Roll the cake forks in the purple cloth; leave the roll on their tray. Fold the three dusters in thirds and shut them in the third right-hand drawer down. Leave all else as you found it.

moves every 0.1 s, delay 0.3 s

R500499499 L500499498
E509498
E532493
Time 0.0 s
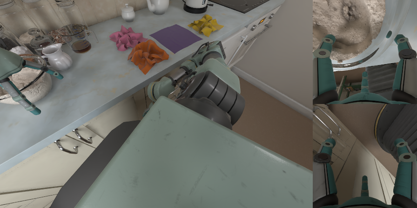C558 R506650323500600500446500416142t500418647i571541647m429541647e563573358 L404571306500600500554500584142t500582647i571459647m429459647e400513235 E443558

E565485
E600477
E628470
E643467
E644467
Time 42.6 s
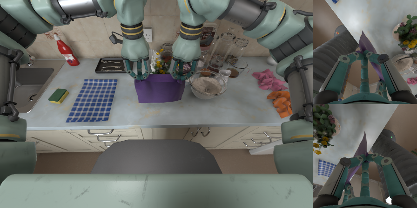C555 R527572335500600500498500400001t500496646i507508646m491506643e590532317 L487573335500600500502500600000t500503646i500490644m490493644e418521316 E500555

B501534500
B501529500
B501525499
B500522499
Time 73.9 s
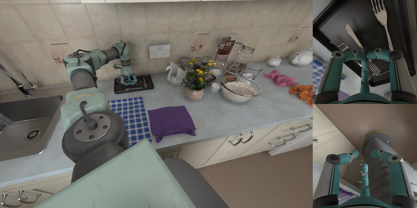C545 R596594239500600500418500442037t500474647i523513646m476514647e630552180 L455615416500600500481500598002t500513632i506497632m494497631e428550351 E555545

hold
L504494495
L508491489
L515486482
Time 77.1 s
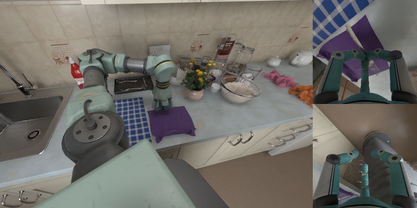C545 R596595239500600500418500442037t500474647i523513646m476514647e630552180 L512610347499600500481500598002t500513633i506497632m494497631e443550359 E555545

L522505467e538502510
L518512469
L513519474
L507523483
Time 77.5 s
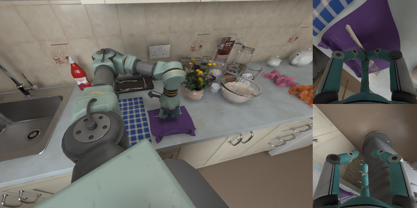C545 R596595239500600500418500442037t500474647i523513646m476514647e630552180 L519611337499600500481500598002t500513633i506497632m494497631e456550362 E555545

L502520492
L500513498
hold
hold
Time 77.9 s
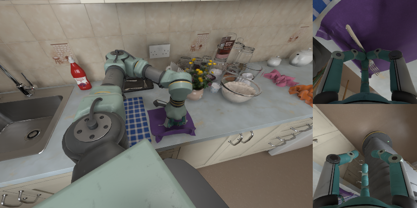C545 R596594239500600500418500442037t500474647i523513646m476514647e629551180 L524617329499600500481500598002t500513633i506497632m494497631e463554364 E555545

hold
L500501497
L500502496
L500503496
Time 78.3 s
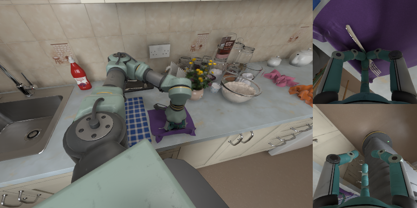C545 R596594239500600500418500442037t500474647i523513646m476514647e630551180 L524620329500600500481500598001t500513633i506497632m494497631e463555363 E555545

hold
Lt500496498
hold
hold
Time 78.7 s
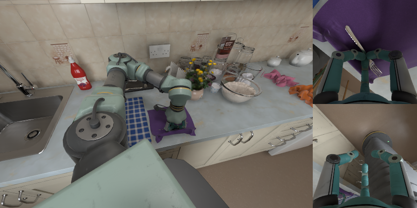C545 R596594239500600500418500442037t500474647i523513646m476514647e629551180 L524620329500600500481500598001t500513632i506497631m494497631e464555364 E555545

L500499499
hold
hold
hold
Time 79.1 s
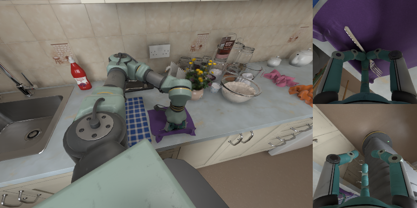C545 R596594239500600500418500442037t500474647i523513646m476514647e629551180 L524620329500600500481500598001t500512632i506497631m494497631e464555364 E555545

Lt500496497
hold
hold
hold
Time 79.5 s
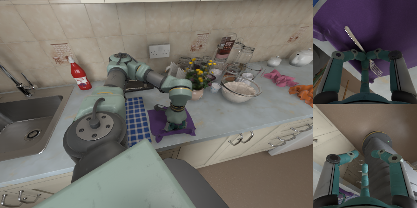C545 R596594239500600500418500442037t500474647i523513646m476514647e629551180 L524620328500600500481500598001t500512633i506497632m494497631e464555364 E555545

hold
Lt500499498i500500498m500499499
Lt500505500i507496501m493495501
Lt500508501i511493501m489493502
Lt500508501i510494502m490494502
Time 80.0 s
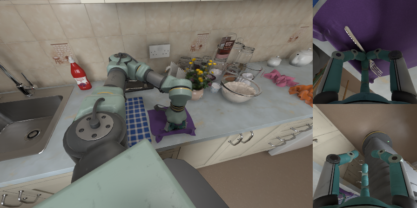C545 R596594239500600500418500442037t500474647i523513646m476514647e629551180 L524620328500600500481500598002t500512632i506497631m494497631e464555364 E555545

Lt500504500
hold
Li501499500
hold
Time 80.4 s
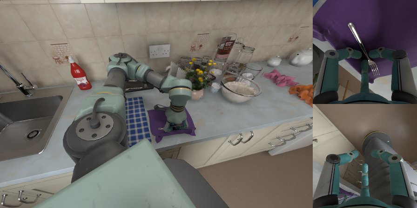C545 R596594239500600500418500442037t500474647i523513646m476514647e629551180 L524620328500600500481500598023t500520633i516490633m484490633e464555363 E555545

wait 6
L499491499t500502500i502499500m498499500
L498483500
L495474503500502500500m498499500
L491470508500505500500
L483474517500510500500
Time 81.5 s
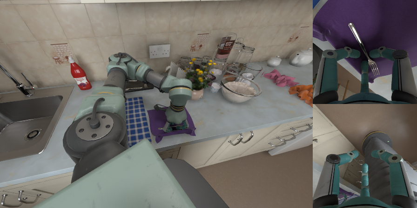C545 R596594239500600500418500442037t500474647i523513646m476514647e629551180 L524618328500600500481500598027t500522632i519489633m482489633e463554363 E555545

L476482526500514500500
L472489533500517500500
L470492535500519500500
L470491535501519500500
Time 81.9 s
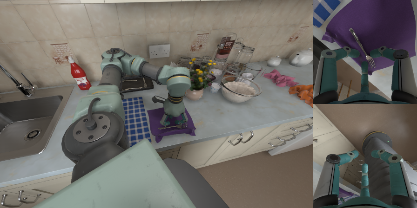C545 R596594239500600500418500442037t500474647i523513646m476514647e629551180 L518609335500600500493500600029t500522632i519488633m481489633e455550362 E555545

L471492534501519500500
L474492534501519500500
L477494535501520500500
L480496535501520500500
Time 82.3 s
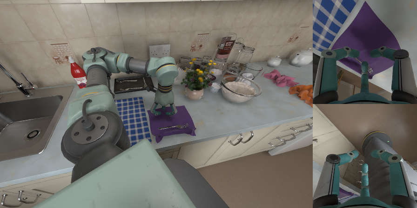C545 R596594239500600500418500442037t500474647i523513646m476514647e630551180 L508607348500600500516500599029t500522632i519488633m481489633e440549357 E555545

L482498536500519500500
L484498536500519500500
L485498536500519500500
L486498536501519500500
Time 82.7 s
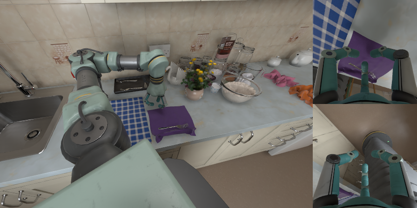C545 R596594239500600500418500442037t500474647i523513646m476514647e630551180 L501606360500600500538500593029t500522632i519488633m481489633e432549353 E555545

L485499536501519500500
L485499536501519500500
L485498536501519500500
L486498536501519500500
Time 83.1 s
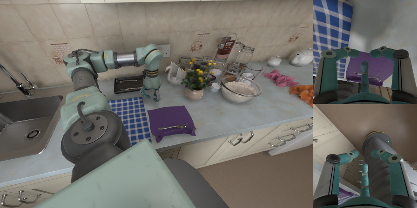C545 R596594239500600500418500442037t500474647i523513646m476514647e630551180 L496606373500600500558500582029t500522632i519488633m481489633e429549352 E555545

L486498536501520500500
L486498536500520500500
L485498536500519500500
L485498536500519500500
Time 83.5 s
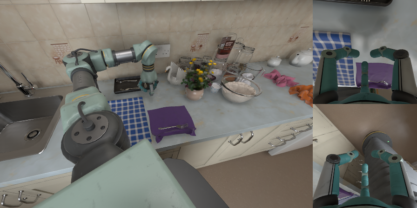C545 R596594239500600500418500442037t500474647i523513646m476514647e630551180 L491606385500600500573500568029t500522632i519488633m481489633e429549352 E555545

L485499536501519500500
L485498536501519500500
L486499537501519500500
L487502538501516500500
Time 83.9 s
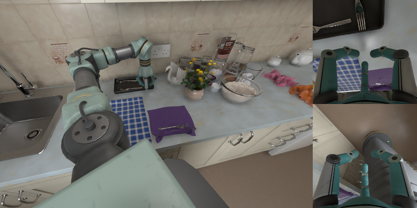C545 R596594239500600500418500442037t500474647i523513646m476514647e630551180 L486606400500600499588500547029t500522632i519488633m481489633e432549353 E555545

Re501501501 L490507540501513500500e527497512
L492511541501511500500
L494511541501509500500
L494511535501508500500
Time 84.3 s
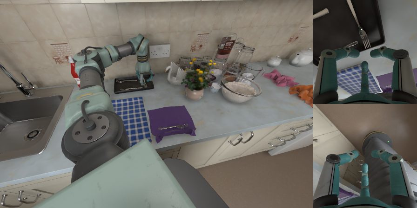C545 R596595239500600500418500442037t500474647i523513646m476514647e630552180 L481608413500600499595500530029t500522632i519488633m481489633e438549356 E555545

L495508527501505500500
L497504515501503500500
hold
hold
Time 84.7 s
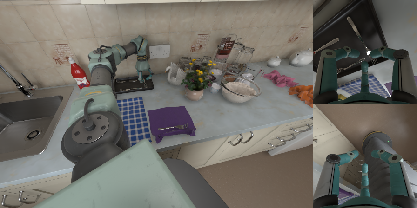C545 R596595239500600500418500442037t500474647i523513646m476514647e630552179 L480613425500600499598500522029t500522632i519488633m481489633e450550360 E555545

hold
hold
L500504498
L501511498500499500500
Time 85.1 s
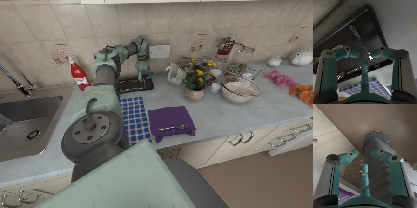C545 R596595239500600500418500442037t500474647i523513646m476514647e630552180 L479613427500600500598500521029t500522632i519488633m481489633e452550361 E555545

L502516498501498500500
L502516498
L501510498
hold
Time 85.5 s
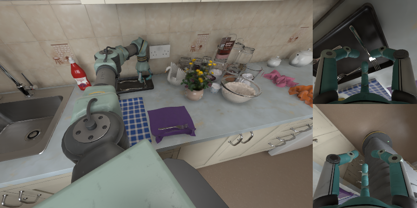C545 R596595239500600500418500442037t500474647i523513646m476514647e630552180 L480616427500600500598500522029t500522632i519488633m481489633e453551361 E555545

hold
L499498498
hold
hold
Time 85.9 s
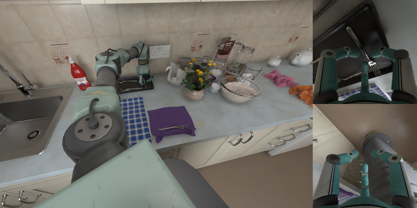C545 R596595239500600500418500442037t500474647i523513646m476514647e630552180 L480619426500600501597500523029t500522632i519488633m481489633e452553361 E555545

hold
L500499498
L500501498
L500504498
L500505498
L500505498
L500505497
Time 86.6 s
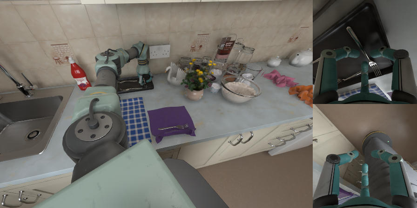C545 R596595239500600500418500442037t500474647i523513646m476514647e630552180 L480620426500600501597500523029t500522632i519488633m481489633e452553361 E555545

L500504497
L500498498
L500497499t500501501
Li501499501m498499501
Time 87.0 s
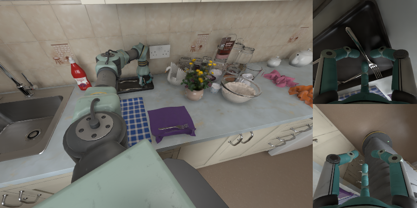C545 R596595239500600500418500442037t500474647i523513646m476514647e630552180 L480622427500600501597499523028t500522632i519489632m481489632e452554361 E555545

Lt500502501m499500500
hold
hold
L501498498t500495500i496503500m504502500
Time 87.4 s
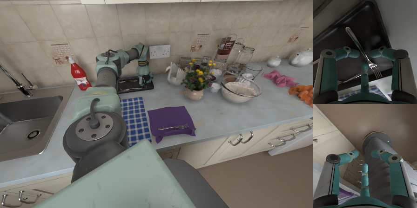C545 R596595239500600500418500442037t500474647i523513646m476514647e630552180 L480622426500600501597500523030t500523633i520488633m480489632e452554361 E555545

hold
L501499498t500495500i495503500m504502500
Lt500496500i495502500m504502500
Lt500496500i495502500m504502500
L499499498i496503500m504502500
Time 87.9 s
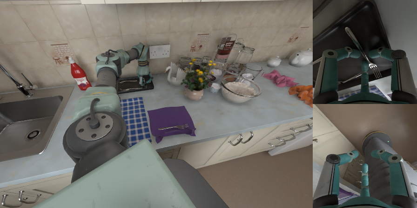C545 R596595239500600500418500442037t500474647i523513646m476514647e630552180 L480622426500600501597500523021t500518633i516491633m483491633e452554361 E555545

Lt500496500i496503500m504502500
L499500498t500496500i496503500m504502500
Lt500501500i496503500m504503500
Li495503500m504503500
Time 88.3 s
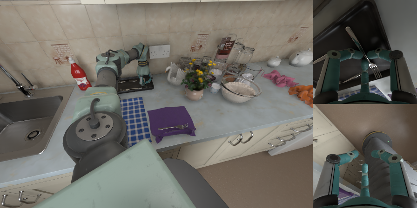C545 R596595239500600500418500442037t500474647i523513646m476514647e630552180 L480622426500600501597500523010t500513633i511494633m488493633e453554361 E555545

L500499498m499500500
Lt500499499i499501499m501500499
Lt500496498i498501498m503502498
L500500498t500494497i497503496m506503496
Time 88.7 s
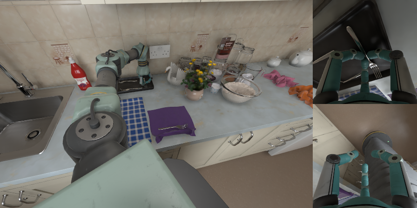C545 R596595239500600500418500442037t500474647i523513646m476514647e630552180 L480622426500600501597500523006t500515633i507496633m491495633e452554361 E555545

L500499498m505503497
hold
hold
hold
L499499498
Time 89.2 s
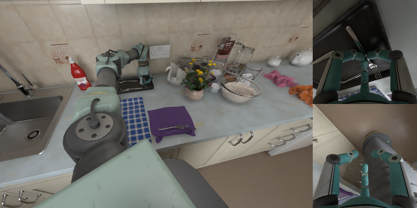C545 R596595239500600500418500442037t500474647i523513646m476514647e630552180 L480622426500600501597500523004t500513632i507496632m493495632e452554361 E555545

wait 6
Li497504497m503504497
L499500499
hold
hold
L500499498
hold
hold
hold
hold
L500495498
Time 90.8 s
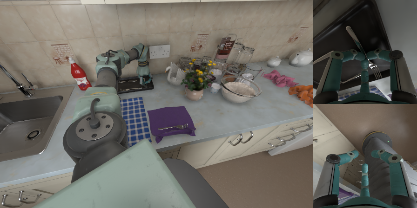C545 R596595239500600500418500442037t500474647i523513646m476514647e630552180 L480622426500600501597500523004t500513632i507496631m493495631e452554361 E555545

L499491498i498504498
L499488499
L500487498
L500486498i495502497m504502497
L500486498t500497498i496501498m503501499
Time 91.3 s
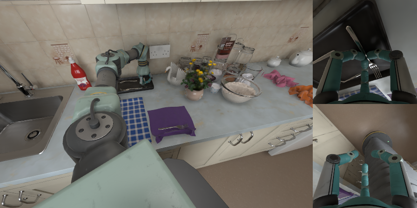C545 R596595239500600500418500442037t500474647i523513646m476514647e630552179 L480620426500600500597500523003t500513632i507497631m493496631e452553361 E555545

L500486498
L500487498
hold
L499494498t500497498
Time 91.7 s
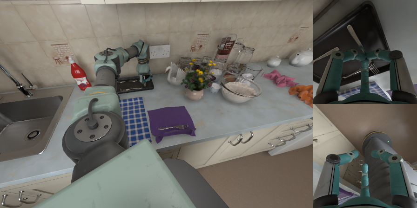C545 R596595239500600500418500442037t500474647i523513646m476514647e630552180 L480616426500600501597500523002t500512632i506497631m494496631e452551361 E555545

hold
hold
hold
L502496492500499500500
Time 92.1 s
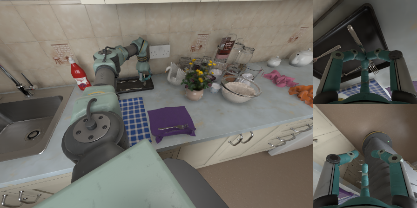C545 R596595239500600500418500442037t500474647i523513646m476514647e630552180 L480614426500600501597500523002t500512632i506497631m494496631e451551361 E555545

L504494484500497500500
L507490473499494500500
L508488465499492500500
L510486461499491500500
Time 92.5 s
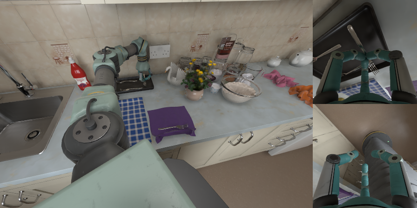C545 R596595239500600500418500442037t500474647i523513646m476514647e630552179 L481613423500600500597500525002t500512632i506497631m494496631e449550360 E555545

L510487459500491500500
L513490460500488500500i496502498
L514494461500484500500
L516497463499481500500
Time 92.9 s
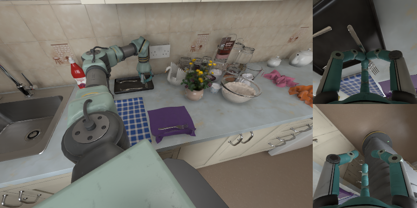C545 R596595239500600500418500442037t500474647i523513646m476514647e630552180 L484609411500600500594500535002t500512632i506497631m494496631e440550357 E555545

L516498463499480500500t500496498m503502498
L516499463499480500500
L516499462500480500500
L516498462500480500500
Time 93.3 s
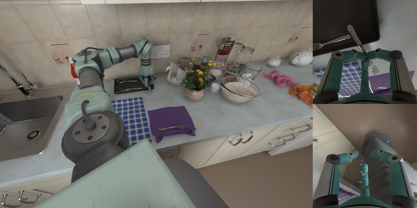C545 R596595239500600500418500442037t500474647i523513646m476514647e630552180 L489609400500600500585500552002t500512632i506497632m494496631e435549355 E555545

L516498462500480499500
L516498463499480500500
L516499463499480500500
L517498463499480500500
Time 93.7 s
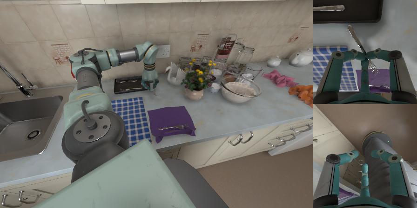C545 R596595239500600500418500442037t500474647i523513646m476514647e630552180 L496609386500600501569500573002t500512633i506497632m494496631e433550354 E555545

L517498463500480500500
L517498463500480500500
L516499463500480500500
L516499462500480500500
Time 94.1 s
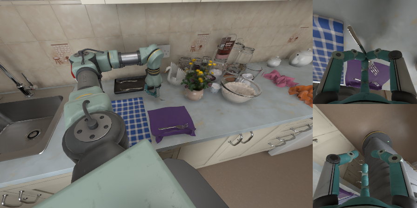C545 R596595239500600500418500442037t500474647i523513646m476514647e630552180 L501609375500600500552500586002t500512633i506497632m494496631e433550354 E555545

L516498463500480499500
L516498463500480499500
L516498463499480500500
L517501462499482500500e523500510
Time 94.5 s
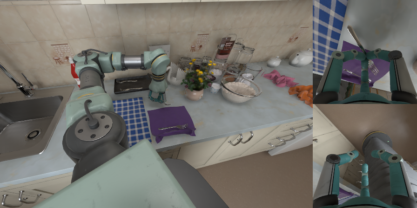C545 R596595239500600500418500442037t500474647i523513646m476514647e630552180 L507609362500600500530500595002t500512633i506497632m494496631e437550356 E555545

L519502462499483500500
L519504462500485500500
L519504462500485500500
L519504462500486500500
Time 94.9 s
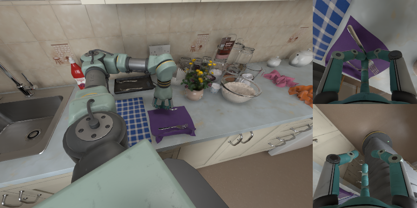C545 R596595239500600500418500442037t500474647i523513646m476514647e630552180 L513610350500600500508500600002t500512633i506497632m494496631e443551358 E555545

L519505462500486500500
L518510463500489500500
L514515466500493500500
L509519477e522511504
